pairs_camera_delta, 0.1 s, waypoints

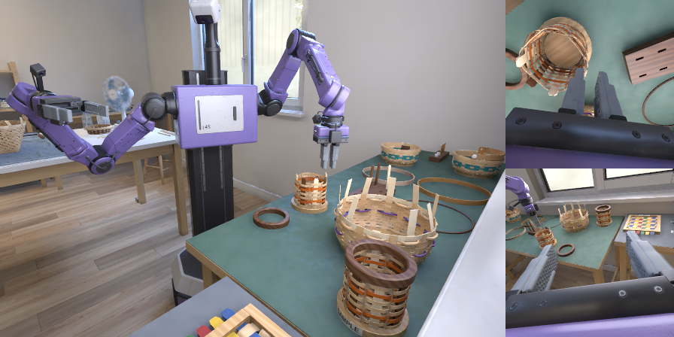R -416 -139 684, 93 23 -29, -35 29 -89, 94. L 239 -13 866, 1 95 31, 99 -4 9, 18. Base. Camera 400, 0 -95 -31

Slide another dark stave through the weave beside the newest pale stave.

R: position x=+0 y=+0 z=+0 | L: position x=+54 y=-15 z=+20 rotation rx=+0.0 ry=+16.4 rz=+5.4 | base forward=+0 left=+0 turn_left=+0.0
